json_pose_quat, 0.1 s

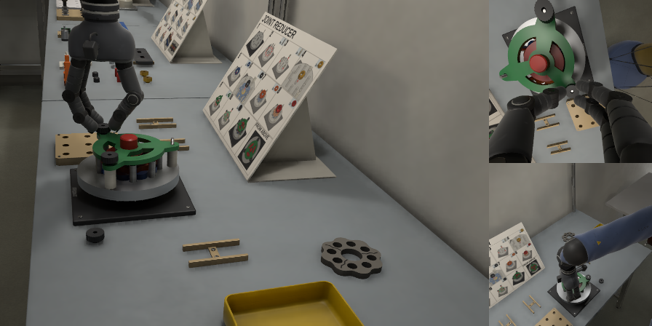R 472 -409 119, 0 0 -100, -78 63 0, 14, tips 0 -19 176, 15 19 178, -15 17 178. Base. Camera 141 -1259 450, 56 72 -41, 81 -58 8
{"arm": {"position": [0.472, -0.409, 0.119], "rotation": [0.000, -0.431, 0.902, -0.001], "gripper": 0.014, "thumb": [0.000, -0.019, 0.176], "index": [0.015, 0.019, 0.178], "middle": [-0.015, 0.017, 0.178]}, "base": [0.000, 0.000, 0.000]}

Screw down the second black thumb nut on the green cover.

{"arm": {"position": [0.471, -0.410, 0.118], "rotation": [0.000, -0.244, 0.970, 0.000], "gripper": 0.000, "thumb": [0.000, -0.009, 0.172], "index": [0.015, 0.011, 0.176], "middle": [-0.015, 0.011, 0.176]}}
